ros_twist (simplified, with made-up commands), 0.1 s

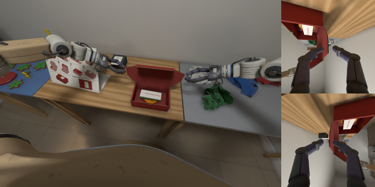R 522 -189 987, 27 77 -57, -94 33 0, 24, tips 0 -21 145, 0 20 146. L 519 194 987, 29 -77 -57, 94 35 0, 23, tips 0 20 146, 0 -20 146. Base. Head 10 55. Camera 92 13 1371, 56 10 -82, 17 -99 0

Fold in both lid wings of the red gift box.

right_twist: {linear: {x: -0.001, y: 0.116, z: -0.002}, angular: {x: 0.00, y: 0.02, z: -0.03}}
right_gripper: {position: 0.023}
right_thumb: {thumb_x: 0.000, thumb_y: 0.020, thumb_z: 0.000}
right_index: {index_x: 0.000, index_y: -0.020, index_z: 0.000}
left_twist: {linear: {x: 0.017, y: -0.115, z: 0.003}, angular: {x: 0.00, y: 0.00, z: -0.04}}
left_gripper: {position: 0.022}
left_thumb: {thumb_x: 0.000, thumb_y: -0.029, thumb_z: 0.003}
left_index: {index_x: 0.000, index_y: 0.024, index_z: 0.000}
cmd_vel: {linear: {x: 0.000, y: 0.000}, angular: {z: 0.00}}
head: {pan: 0.00, tilt: 0.00}
